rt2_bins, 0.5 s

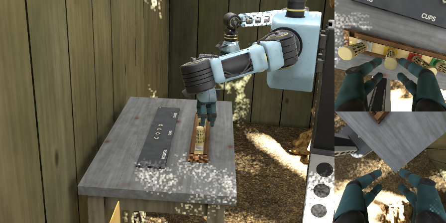R 339 -382 179, 0 0 -100, 86 -50 0, 34, tips 18 -25 131, 19 25 131, -19 25 131, -19 -26 131. L 330 88 99, -1 0 -100, 43 -90 0, 34, tips 19 25 131, 19 -25 131, -19 -24 131, -19 24 131. Base. Camera -30 1675 734, 29 -89 -35, -95 -31 1

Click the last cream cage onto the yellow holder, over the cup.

0 128 128 128 128 128 128 175 128 128 128 128 128 128 128 128 128 128 128 128 115 136 203 128 128 128 110 128 135 128 128 121 128 128 121 128 128 136 128 128 128 128
